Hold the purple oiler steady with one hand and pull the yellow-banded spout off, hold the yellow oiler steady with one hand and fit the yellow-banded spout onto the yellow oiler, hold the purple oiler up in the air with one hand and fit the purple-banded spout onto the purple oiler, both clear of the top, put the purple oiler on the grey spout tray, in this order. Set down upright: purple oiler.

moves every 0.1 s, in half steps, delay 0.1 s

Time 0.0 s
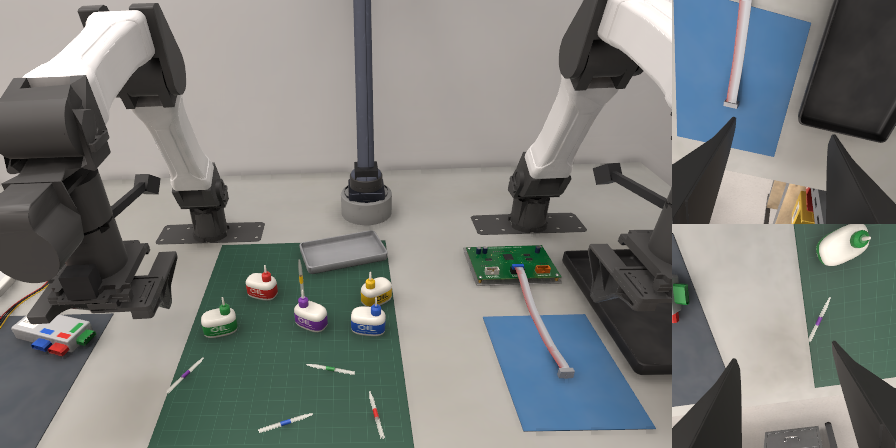C531 R435598367500600503600500498075 L583600365500600502600500498075

hold
L496496499499506499500
L490492499497514497500
L480482494496528493500
L466470489493546490493
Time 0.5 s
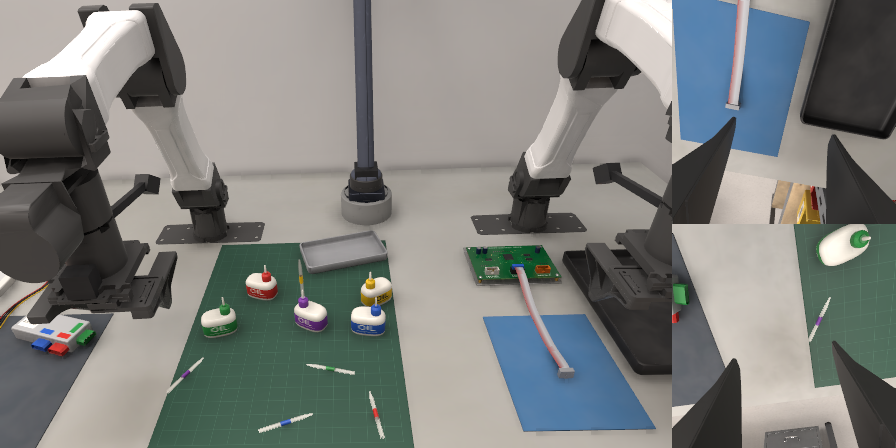C531 R435598367500600503600500498075 L581599365502600502599498489075

L449462486490564487500
L438462489491580483487
L428468490493588479500
L419474490494592477489
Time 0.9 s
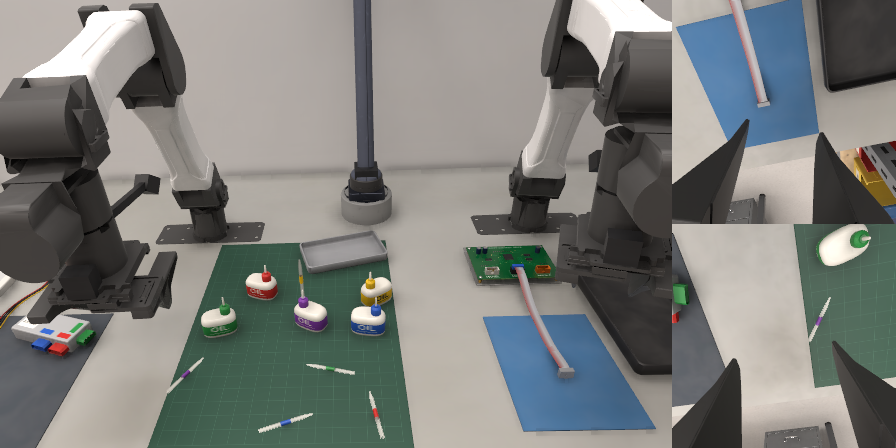C531 R435598367500600503600500498075 L569593362511599493580487442055

L414480490494592477500
L409484492494590475500
R501498504500504497500 L404486497496590473500
R506496511501512493500 L395488503496590473500
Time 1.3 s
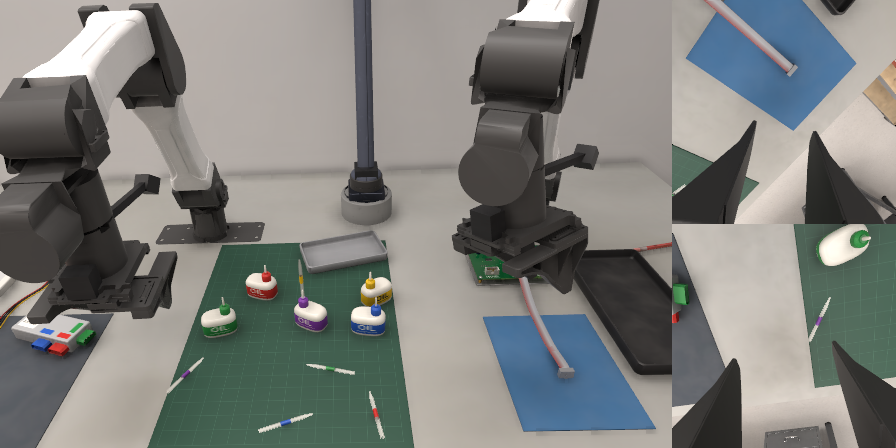C531 R435598367501600503600500498075 L554590361518597481536476410044

R513494521504526487500 L388486510496592470500
R520488528507542479497 L383486516494590469500
R530480535510558470500 L380488524494588469500
R542472540514572463486 L378494534493588467500
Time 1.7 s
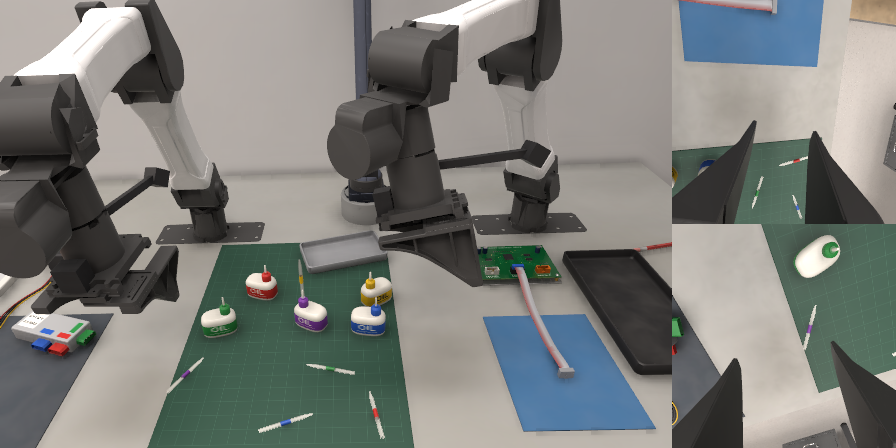C531 R439597372515599506595487472072 L529587364520591464465472411044

R548464540518580459500 L380496547491588466500
R548458534523580458487 L383498558491584466500
R548454525527580456500 L384504568490580467500
R551452517532576453488 L390510576487576467500
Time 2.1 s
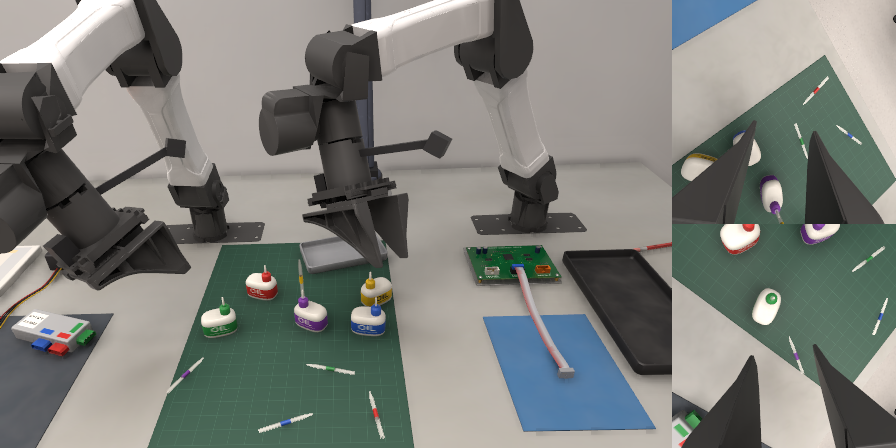C531 R448589379545589503560472425046 L506586374513584448417481447044

R565462511540562458500 L400520581486572469500
R585478503545540466500 L411526581486564472500
R589496499540520477500 L428532572487554476500
R581508499528500489500 L449532554489542480500
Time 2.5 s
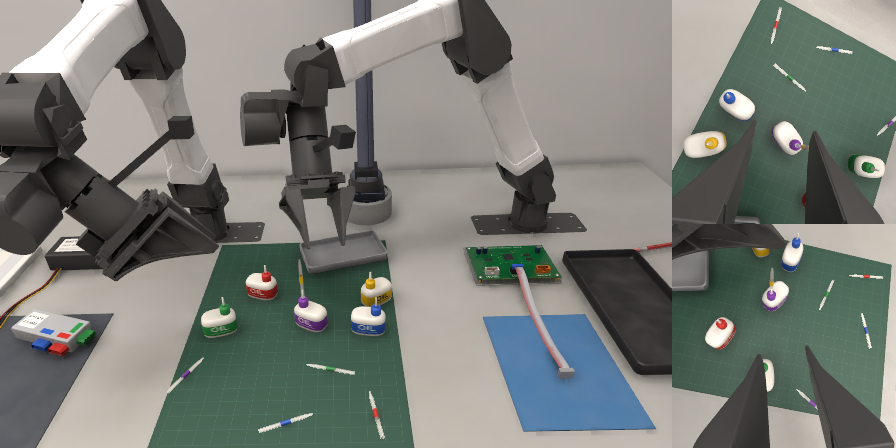C531 R463584379566574508528486405034 L488590389503578437401495490044

R561512501518492496500 L469530531493528487500
R541512501513492499500 L486526506
R521506501506494500500 L497518492
hold
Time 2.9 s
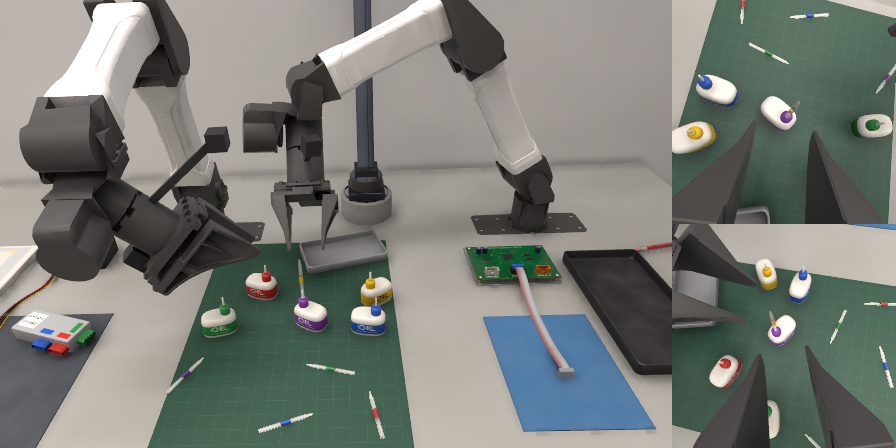C531 R472586380567572518532494406034 L484595392499576435400500502044

R504500499 L501504499500500497500
hold
hold
R500502500501500499497 L500502497500500500497
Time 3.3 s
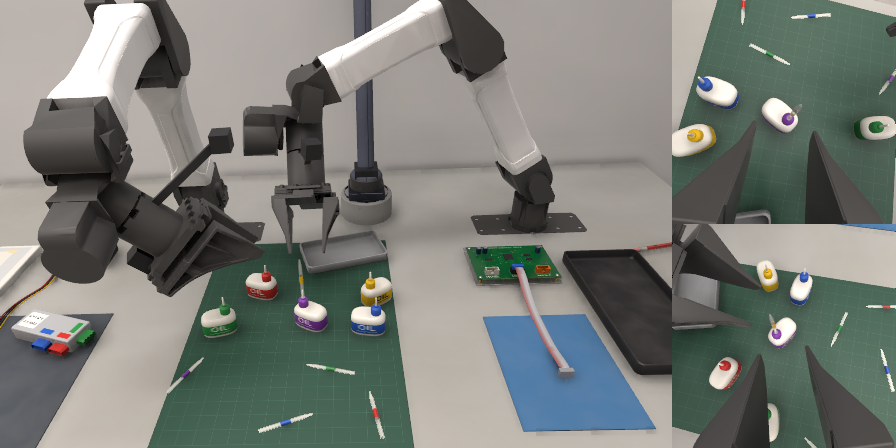C531 R472586380567572519533494406034 L484595392499576435400501502044

R506504503 L499508499
R513508507503500500500 L499516499499502499500
R516516513506502500500 L499524496
R521520518508502500496 L494532494497502500496
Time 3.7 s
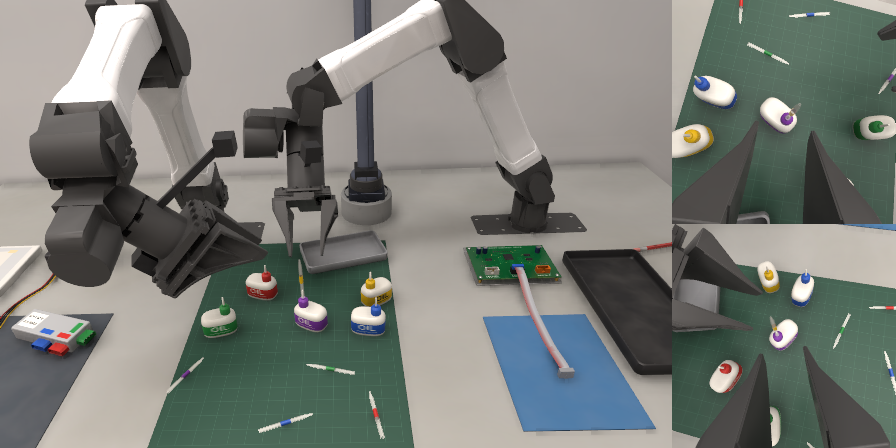C531 R474588381567572520532496405031 L484597392499575434400501503041

R530526524508502500500 L490540490496502501500
R537532525508502500500 L492546486497502500497
R533536521506502500500 L496544484499502499500
R525536514503502500500 L500536483
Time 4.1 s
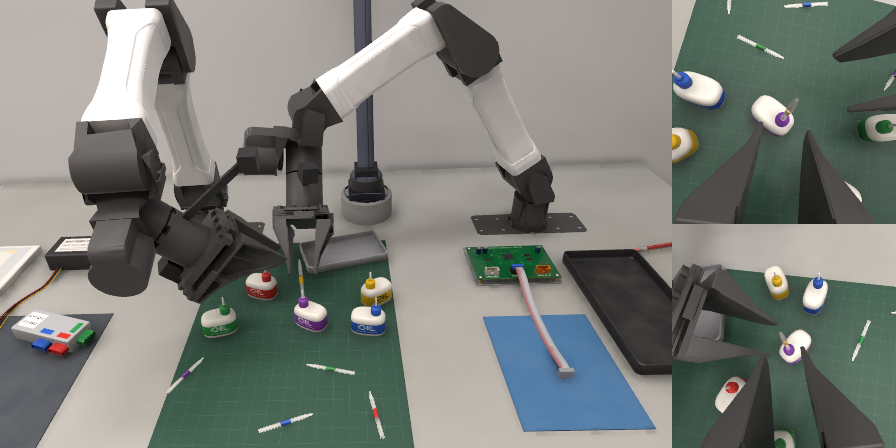C531 R480595385567571523531502405027 L482605390497574433400500504034

R517526508 L501526487
R513514507501500499497 L500518492
R508504503
R504500501
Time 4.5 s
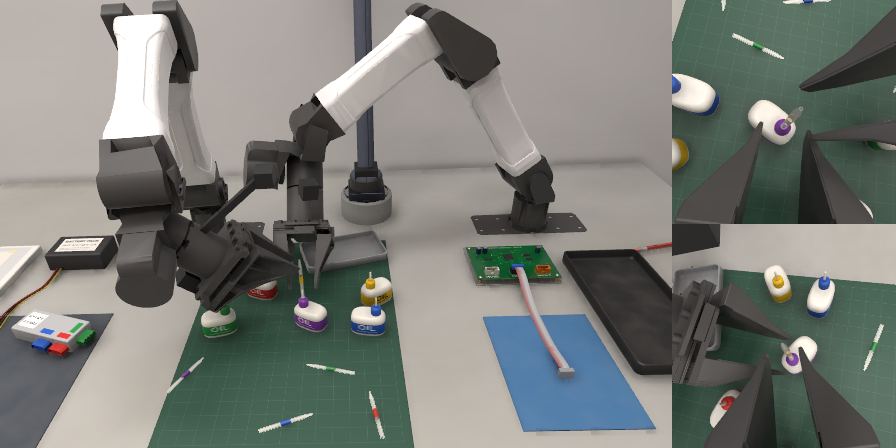C531 R482598387567570524531503405024 L482608388497574433400500504034

L501506499
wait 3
R501504501 L501510496
R503508503500500500497 L500512494501500499497
R507512504 L501516493
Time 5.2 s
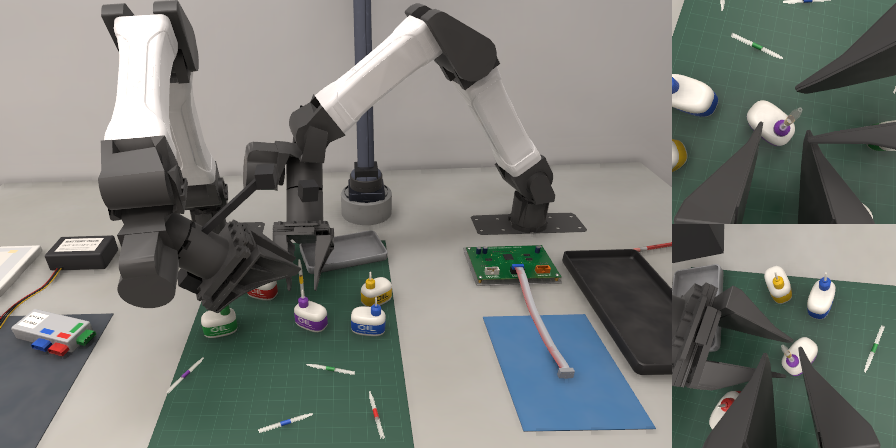C531 R482599387567570524531503405024 L481608388497574433400500504034

R511516503 L501520490
R511520503 L501522490
R510520504503500500500 L500522492500500500500
R508516503 L501518496
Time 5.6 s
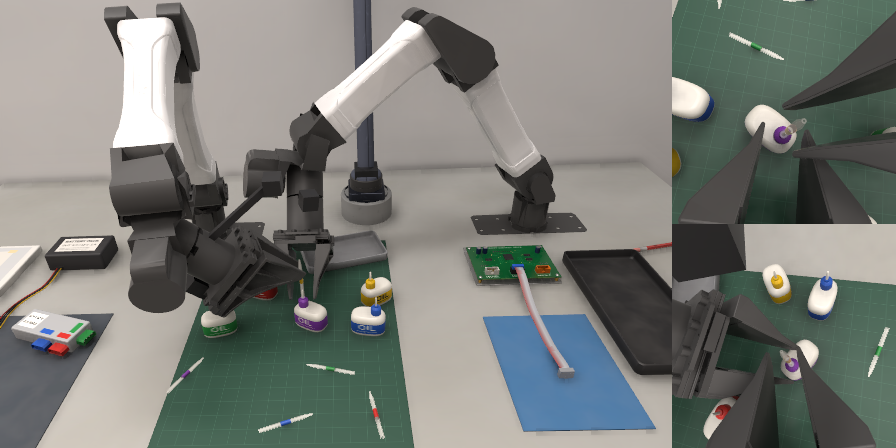C531 R484602387567571524531503405021 L481611386497574433400500504031

R507510501 L501514496
hold
L501508499
hold
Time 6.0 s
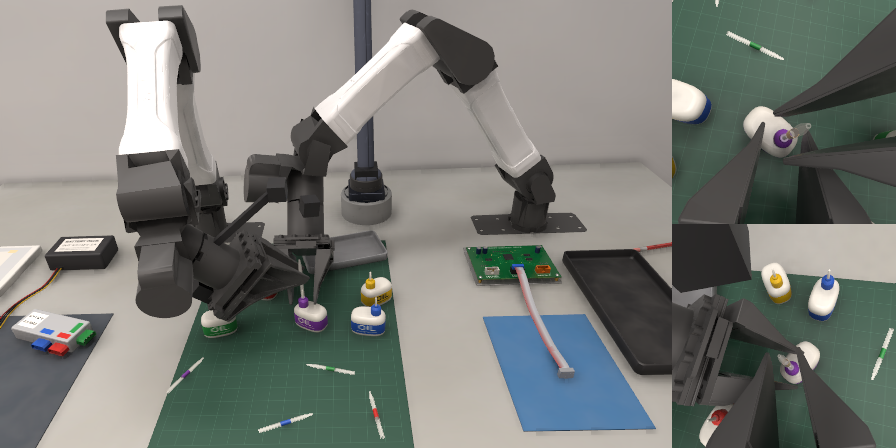C531 R485603387567571524531503405021 L481612386497574433400499504031

R501502501501502499479 L501508499500498497469
hold
R503502503 L503508497
hold
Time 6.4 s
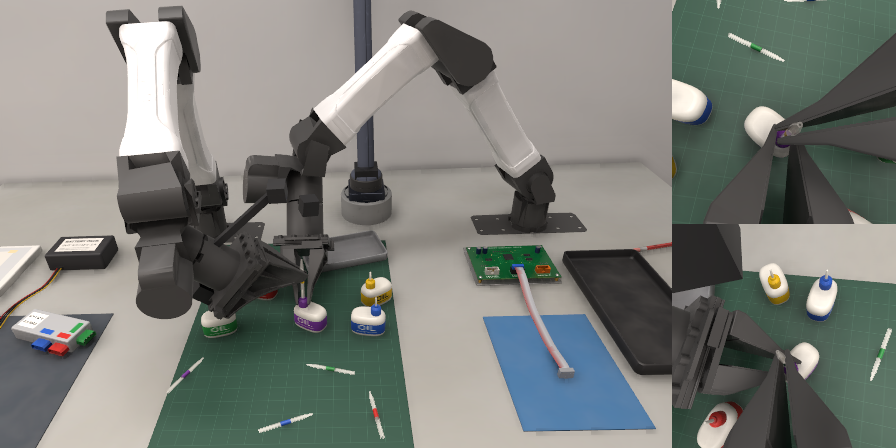C531 R485604387567570523530503405004 L481612386497573432400500503013

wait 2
R506490503501500496500 L513544513514502492500
R508478503501502490500 L521576527525504486500
R513468501503502486500 L533608541538504479500
R517458503501502482500 L545632551545504472500
R521446501503504477500 L547636555548504472500
R524436501503504472500 L547636552
R527426501503506469500
R530418501503506466500
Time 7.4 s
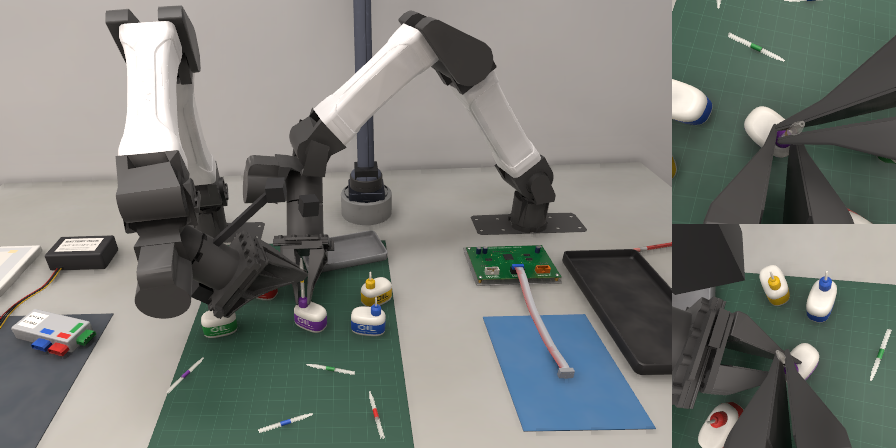C531 R485602387569569523530502405004 L481613386497574433400500504013

R531422500503504466500
R525446500
hold
hold
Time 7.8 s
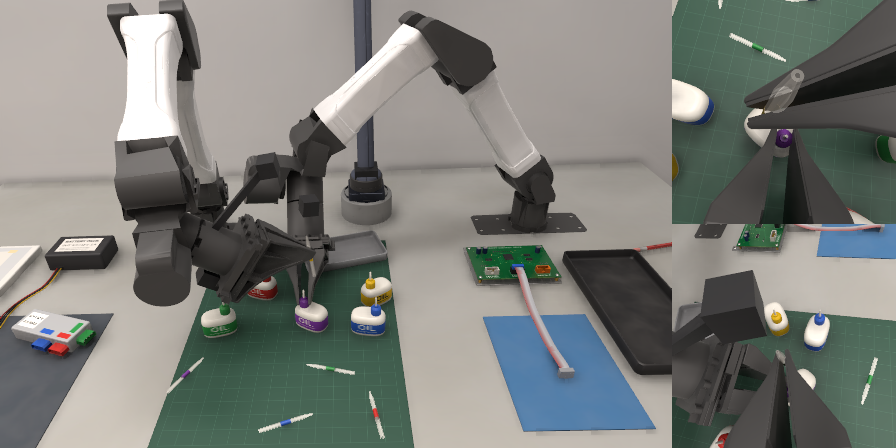C531 R489594387577559523528500404004 L482613386498574433400501504013

hold
L531604537535502479500
L517570523524502487500
L508538511513500493500
L500508503503500500515
L499504501501500501500
hold
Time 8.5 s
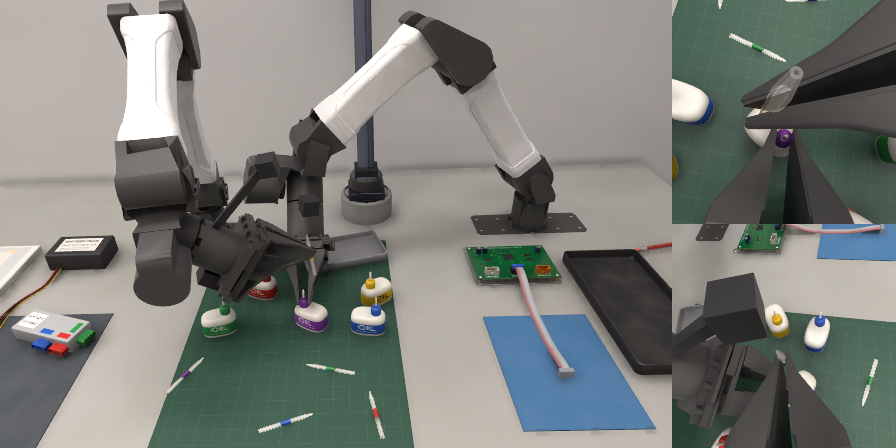C531 R489594387577559523528500404004 L481612386497573432400500504028

L500506500
R501488501 L499504501
R493486501497502497500 L494494511
R482482501493504499500 L494480520506502503500
R462470499489510500500 L506462528506498506500
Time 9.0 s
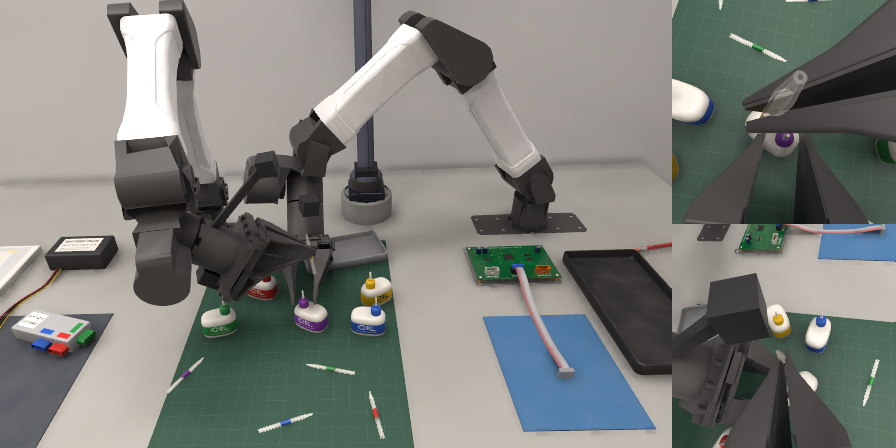C531 R488593387578559521528499404004 L481611387498573432400500504028

R445456499484516501500 L525446531506492511515
R422440504479522504500 L564444524507480524500
R411430513475524506500 L598456513511468537523
R410428528472528509500 L619476511518460547500
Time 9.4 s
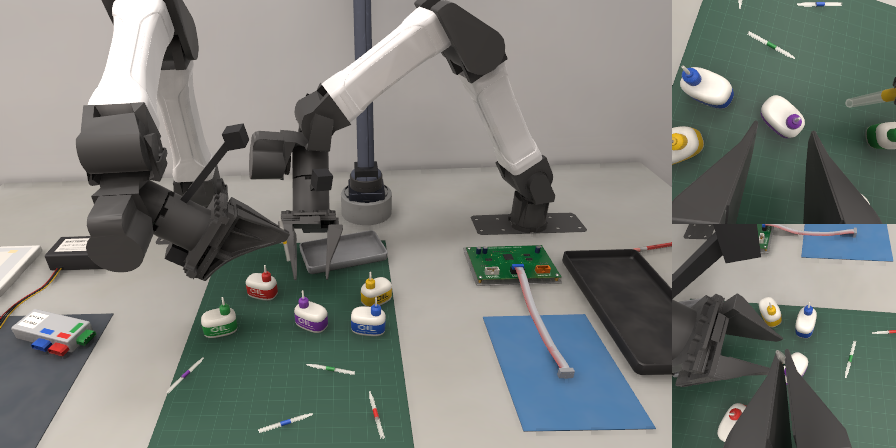C531 R475583387578562504516487402004 L490602391495576435401489494053

R424430542473528510500 L620492504523452554500
R458432562476522510500 L613504506527446555500
R496438566484512507500 L599508508528442557500
R550466541501494501500 L582510514530440555500
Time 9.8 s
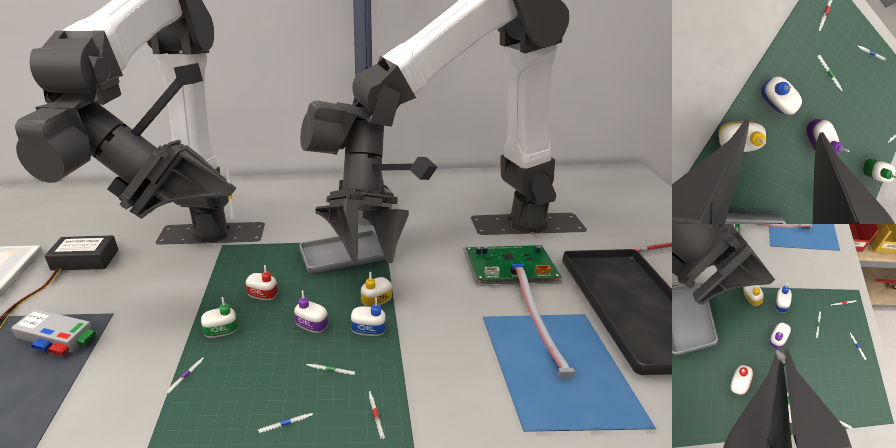C531 R463569395573565480501469405004 L512600392487582444419459459055

R588496506517478497500 L574510517531440557500
R609526479525470497500 L562510520533438555500
R610546474527472501500 L552508521533440555500
R612556482527474504500 L540508523534440557500
